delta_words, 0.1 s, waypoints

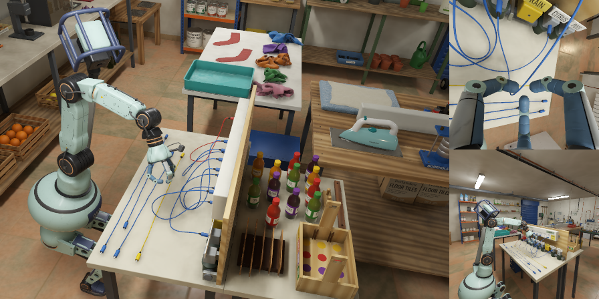R -146 978 1071, 30 85 -42, -50 -24 -83, 21, tips 0 -18 133, 16 9 133, -16 9 132. Base. Camera 1165, 5 60 80, 100 -8 0

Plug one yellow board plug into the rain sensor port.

R left 40 down 37 near 64 tipnear 1 cw 18 open 1t500501500i501500500m500500501 B500500500
